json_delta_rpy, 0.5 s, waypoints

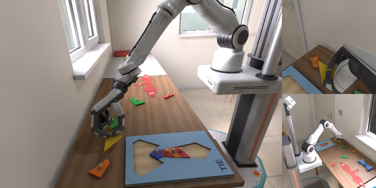R 681 393 62, -16 42 -89, 94 35 0, 0, tips 25 50 154, 26 78 157, 10 64 89, -14 60 80, -31 60 72. Base. Camera 540 867 476, 2 -90 -43, -100 -1 -4

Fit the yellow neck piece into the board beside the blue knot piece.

{"arm": {"position": {"x": -93.4, "y": 48.5, "z": -1.2}, "rotation": {"roll": 0.0, "pitch": -0.8, "yaw": -1.1}, "thumb": {"thumb_x": 0.8, "thumb_y": 5.9, "thumb_z": -2.5}, "index": {"index_x": 1.0, "index_y": -6.5, "index_z": -3.1}, "middle": {"middle_x": 0.0, "middle_y": 0.1, "middle_z": -0.2}, "ring": {"ring_x": -0.2, "ring_y": 0.4, "ring_z": -0.5}, "little": {"little_x": 0.8, "little_y": -0.4, "little_z": 0.2}}}
